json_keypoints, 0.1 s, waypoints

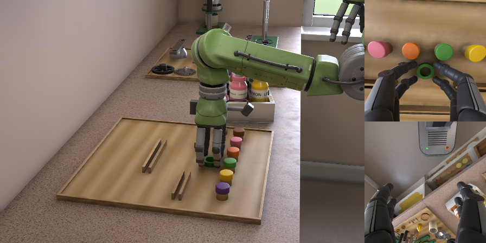R 356 -156 219, 0 0 -100, 0 100 0, 126, tips 18 -74 147, 18 74 147, -18 74 147, -18 -74 147. L 346 397 27, 0 0 -100, -61 79 0, 33, tips 19 24 146, 18 -24 146, -18 -24 147, -18 25 147. Base. Camera -437 1155 591, 70 -60 -40, -65 -76 0
{"right": {"points": [356.2, -155.9, 339.4, 356.0, -228.9, 219.4, 356.1, -82.8, 219.4], "thumb": [18.4, -73.8, 146.7], "index": [18.4, 73.6, 146.7], "middle": [-18.4, 73.6, 146.7], "ring": [-18.4, -73.6, 146.7]}, "left": {"points": [345.6, 396.9, 146.5, 329.6, 417.5, 26.5, 361.9, 375.8, 26.6], "thumb": [18.7, 24.3, 146.4], "index": [18.4, -24.4, 146.5], "middle": [-18.4, -24.5, 146.7], "ring": [-18.4, 24.7, 146.7]}, "base": [0.0, 0.0, 0.000]}

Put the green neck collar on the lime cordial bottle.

{"right": {"points": [356.1, -156.3, 339.3, 356.0, -229.3, 219.3, 356.0, -83.2, 219.3]}, "left": {"points": [345.6, 396.5, 142.5, 330.2, 416.8, 22.5, 361.7, 376.1, 22.6], "thumb": [18.8, 23.3, 146.5], "index": [18.4, -23.0, 146.5], "middle": [-18.4, -22.9, 146.8], "ring": [-18.4, 23.1, 146.8]}, "base": [0.2, 0.2, -0.001]}
